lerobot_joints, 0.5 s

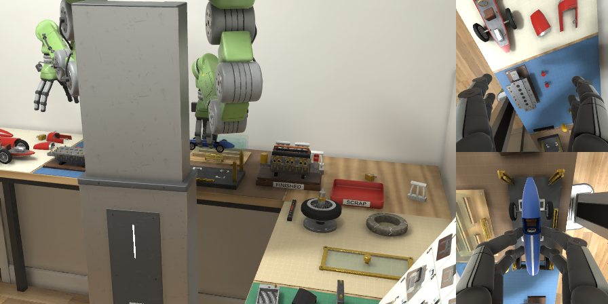R joints -23 -36 69 79 122 145 -31, 376 -73 129, 0 0 -100, -100 7 0, 22, tips 18 -19 146, 18 19 146, -18 19 146, -18 -19 146. L joints 38 11 70 27 128 138 -116, 480 507 208, 0 0 -100, 90 -44 0, 126, tips 18 74 147, 18 -74 147, -18 -74 147, -18 74 147. Torso joints 776. Base. Camera -1383 -445 733, 93 16 -34, 17 -99 0
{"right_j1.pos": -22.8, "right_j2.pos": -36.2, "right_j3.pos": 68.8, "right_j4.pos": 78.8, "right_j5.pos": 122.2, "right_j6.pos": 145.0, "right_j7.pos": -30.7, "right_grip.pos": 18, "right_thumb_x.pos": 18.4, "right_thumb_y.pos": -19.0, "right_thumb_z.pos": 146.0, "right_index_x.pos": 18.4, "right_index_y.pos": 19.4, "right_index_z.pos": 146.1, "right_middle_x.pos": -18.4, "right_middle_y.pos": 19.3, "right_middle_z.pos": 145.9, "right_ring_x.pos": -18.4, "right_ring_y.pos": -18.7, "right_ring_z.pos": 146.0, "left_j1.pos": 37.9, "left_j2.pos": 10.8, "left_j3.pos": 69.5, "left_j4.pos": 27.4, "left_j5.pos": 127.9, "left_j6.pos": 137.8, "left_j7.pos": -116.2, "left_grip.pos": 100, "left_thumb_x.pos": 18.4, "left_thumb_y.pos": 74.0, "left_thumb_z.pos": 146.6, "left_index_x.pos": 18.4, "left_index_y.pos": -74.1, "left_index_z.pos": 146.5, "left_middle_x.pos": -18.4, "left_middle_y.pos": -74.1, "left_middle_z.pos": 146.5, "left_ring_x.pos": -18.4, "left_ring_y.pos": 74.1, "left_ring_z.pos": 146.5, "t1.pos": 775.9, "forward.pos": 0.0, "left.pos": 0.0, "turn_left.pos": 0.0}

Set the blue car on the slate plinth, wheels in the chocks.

{"right_j1.pos": -22.8, "right_j2.pos": -30.9, "right_j3.pos": 54.5, "right_j4.pos": 81.2, "right_j5.pos": 131.2, "right_j6.pos": 132.3, "right_j7.pos": -21.2, "right_grip.pos": 6, "right_thumb_x.pos": 18.4, "right_thumb_y.pos": 2.8, "right_thumb_z.pos": 136.2, "right_index_x.pos": 18.4, "right_index_y.pos": -12.1, "right_index_z.pos": 130.4, "right_middle_x.pos": -18.4, "right_middle_y.pos": -12.0, "right_middle_z.pos": 130.4, "right_ring_x.pos": -18.4, "right_ring_y.pos": 12.4, "right_ring_z.pos": 130.5, "left_j1.pos": 37.9, "left_j2.pos": 10.7, "left_j3.pos": 69.5, "left_j4.pos": 27.5, "left_j5.pos": 128.0, "left_j6.pos": 137.7, "left_j7.pos": -116.3, "left_grip.pos": 100, "left_thumb_x.pos": 18.4, "left_thumb_y.pos": 74.0, "left_thumb_z.pos": 146.6, "left_index_x.pos": 18.4, "left_index_y.pos": -74.1, "left_index_z.pos": 146.5, "left_middle_x.pos": -18.4, "left_middle_y.pos": -74.1, "left_middle_z.pos": 146.5, "left_ring_x.pos": -18.4, "left_ring_y.pos": 74.1, "left_ring_z.pos": 146.5, "t1.pos": 776.5, "forward.pos": 0.1, "left.pos": 0.0, "turn_left.pos": 0.0}
